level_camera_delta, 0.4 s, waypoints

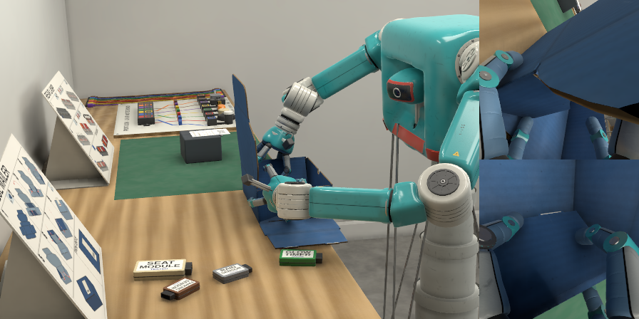R 34 527 1817, -49 87 -11, -72 -32 62, 70, tips 0 -54 123, 31 0 123, 0 29 123, -32 0 124. L 60 509 1612, -14 21 97, -32 -93 16, 95, tips 0 55 123, 55 0 123, 0 -54 124, -55 0 124. Base. Camera 1372, -1 26 97, 100 4 0

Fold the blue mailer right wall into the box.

R499501500500500500492t500500500i498500499m500491500r509500500 L503512503502500499525t500500500i493500501m500474491r500500500 B500500500
